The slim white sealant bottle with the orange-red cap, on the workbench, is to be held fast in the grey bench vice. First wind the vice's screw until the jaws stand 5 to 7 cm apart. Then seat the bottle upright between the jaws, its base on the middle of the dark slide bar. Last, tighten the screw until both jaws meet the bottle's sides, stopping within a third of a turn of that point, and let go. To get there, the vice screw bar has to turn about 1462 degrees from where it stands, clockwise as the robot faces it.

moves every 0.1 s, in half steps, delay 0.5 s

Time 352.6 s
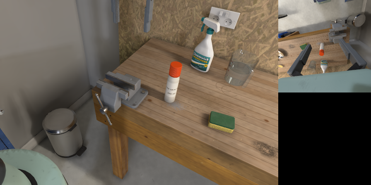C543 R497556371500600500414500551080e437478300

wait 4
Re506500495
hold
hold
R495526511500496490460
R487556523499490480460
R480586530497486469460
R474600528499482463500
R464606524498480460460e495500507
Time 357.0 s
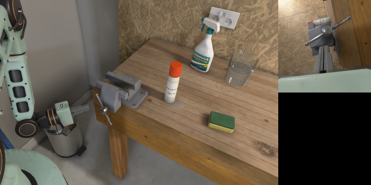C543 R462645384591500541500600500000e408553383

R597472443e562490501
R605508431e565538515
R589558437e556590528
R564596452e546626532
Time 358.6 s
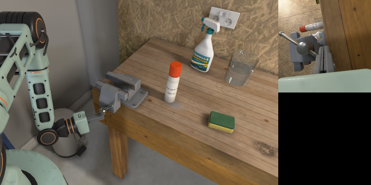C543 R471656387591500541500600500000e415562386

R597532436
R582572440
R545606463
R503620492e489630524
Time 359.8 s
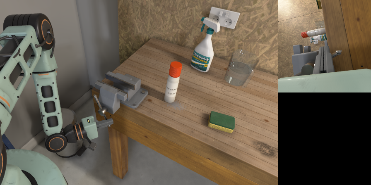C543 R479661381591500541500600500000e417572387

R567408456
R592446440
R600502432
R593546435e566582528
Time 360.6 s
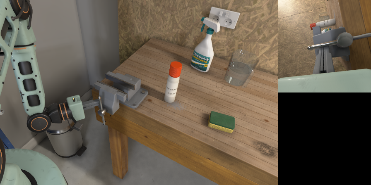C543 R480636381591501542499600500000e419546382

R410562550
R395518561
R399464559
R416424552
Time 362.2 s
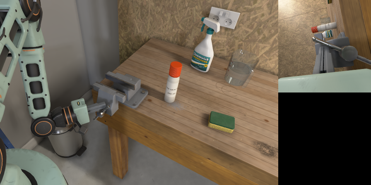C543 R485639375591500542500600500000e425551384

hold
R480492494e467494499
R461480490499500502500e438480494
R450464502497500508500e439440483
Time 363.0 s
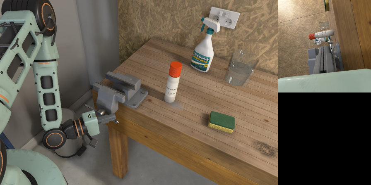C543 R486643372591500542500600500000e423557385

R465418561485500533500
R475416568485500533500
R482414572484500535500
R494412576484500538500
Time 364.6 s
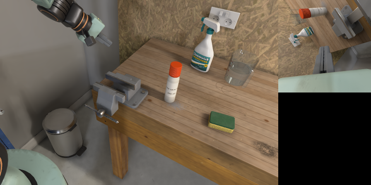C543 R485593415559576526430565469000e439487328

R608542472483500539500
R606544469484500538500
R605544467486498534500
R595538475487500530500
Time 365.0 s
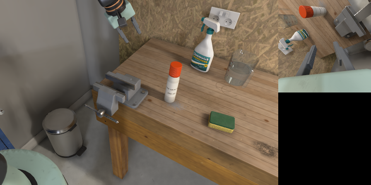C543 R504591419538591517417542463062e457493331

R580530479490500525500
R552518487493500517500
R529508493
R511502498
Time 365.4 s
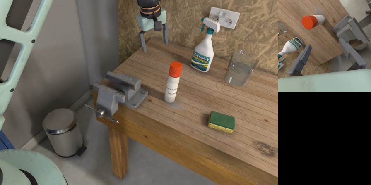C543 R524599415515599506410516459080e477505334

hold
hold
R513520487
R524540480e523516491
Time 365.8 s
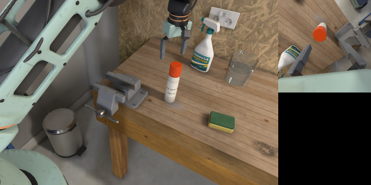C543 R538604412500600501409500459080e488516336

R522566481
R512578489
R501578498
R498566499
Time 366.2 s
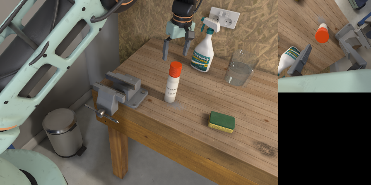C543 R538604412500600500409500459080e488516336

R498542499
hold
hold
R500500500500500500460
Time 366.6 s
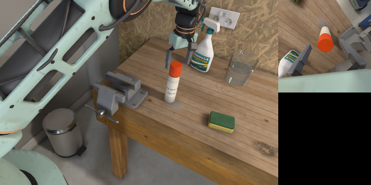C543 R542616409500600500409500459080e493521337

R501498498500500500460
R501498498500500500460
hold
hold
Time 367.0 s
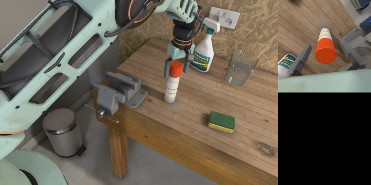C543 R541623409500600500409500459080e494523338

R500500500
R500500500500500500465
hold
hold
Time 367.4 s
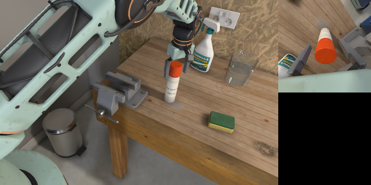C543 R542623409500600500409500459080e494523337

hold
hold
R500498500500500500490
hold
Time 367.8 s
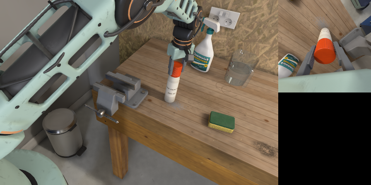C543 R542623409500600500409500459045e494523338

hold
R498498499
hold
hold
hold
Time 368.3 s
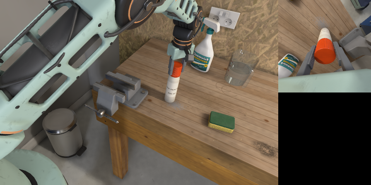C543 R542623409500600500409500459044e494523338

hold
hold
hold
R498496499
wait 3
R500464500
R498428499
R489394498
R477380494
R460378492
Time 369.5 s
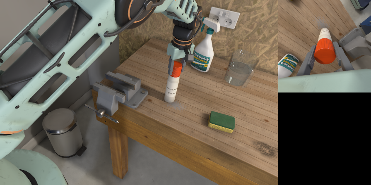C543 R541623409500600500409500459044e494523338

R442386489
R418404485
R400424483
R387448478
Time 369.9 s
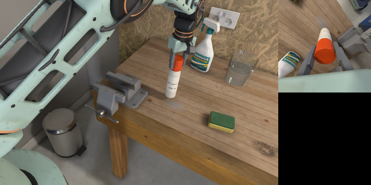C543 R541610408500600500409500459044e490516335

R378468477
R373486476
R373496476
R375502477
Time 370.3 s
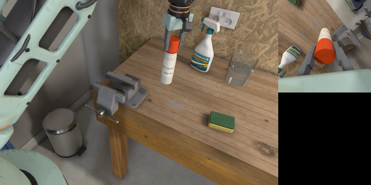C543 R529591407500600500409500459044e479503329

R378504477
R393504480
R412502483
R446500490
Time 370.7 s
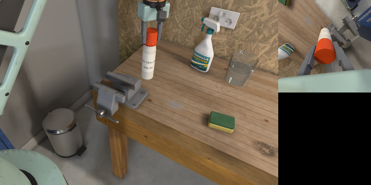C543 R505586402500600500409500459044e466493322

R473498494
hold
hold
hold
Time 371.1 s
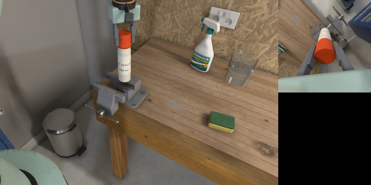C543 R485587399500600500409500459044e456487318

R498520499
R497542498
R497562498
R498568499
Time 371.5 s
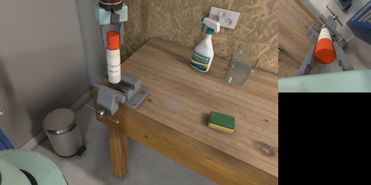C543 R481587398500600500409500459044e455486317

R499566497e527518524
R499560497
R498546499
R498536499500500500536
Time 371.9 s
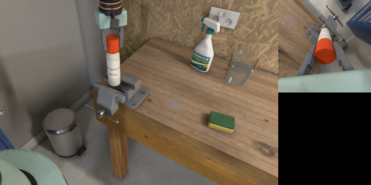C543 R481594398500600500409500459044e456487319

R500520500
hold
hold
hold
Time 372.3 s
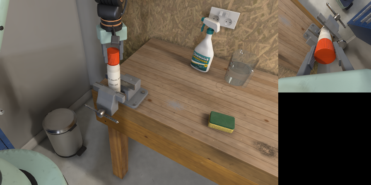C543 R481606398500600500409500459044e460490323

R498500499
hold
hold
hold
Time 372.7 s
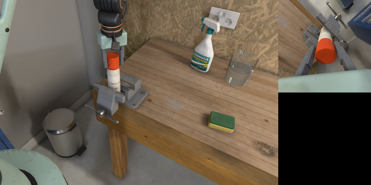C543 R481608398500600500409500459073e461491324

hold
R500468500
R499436502501500498500
R493406503503500495500
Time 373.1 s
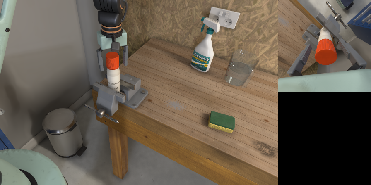C543 R481608397500600500409500459080e461491324

R483400508505500489500
R467422516509500480500
R452452528514500469460
R444486529517500461460
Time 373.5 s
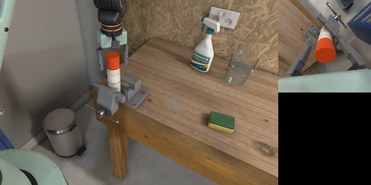C543 R481603398500600500409500459080e460490322

R443506527518500459460
R449526518518500459500
R453536512518500459500
R458548505518500459460
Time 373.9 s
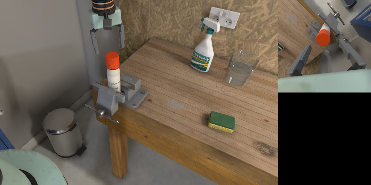C543 R476589400511599505410513459080e449484316

R463556497518500459460
R472564488520500460500
R480570479521500459500
R490572472521500459500
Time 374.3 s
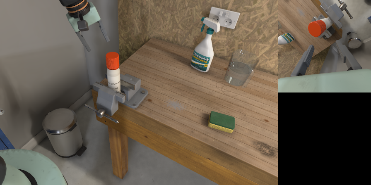C543 R467592404536592516416540462041e440483317

R497574466519500458500e477546593
R504572462518500459500
R508572460520500460500
R512566457521500459500
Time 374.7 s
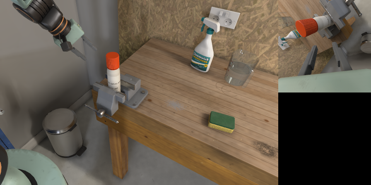C543 R461604402558577526430563468029e433485326

R515562457521498459500
R519556458521500459500
R519552458520500460500
R517548461518500459500
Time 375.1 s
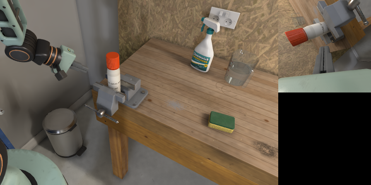C543 R462619395577554534451584478000e429495344

R516544462518500459500
R515538467517500461500
R513530470516500465500
R509518480510500478500
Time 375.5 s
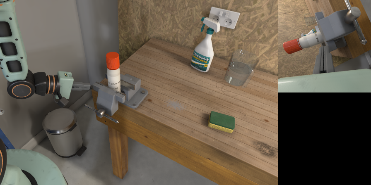C543 R465629387587528540474596489000e422515365

R504508491505500489500
hold
hold
hold
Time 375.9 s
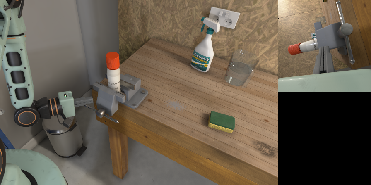C543 R468635382591505541495600498000e414541379

hold
hold
R500502500
hold
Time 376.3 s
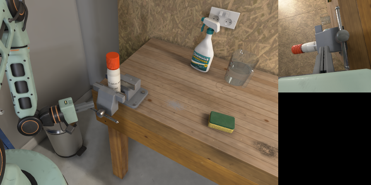C543 R468636381591500541500600500000e412546381

hold
R501500498
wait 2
R495514521
R488534538
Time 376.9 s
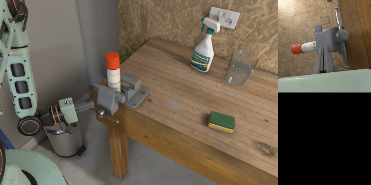C543 R468637381591500541500600500000e412546381

R484568538
R487596523
R511608498
R540610481
R573584458e544596518
R596536442
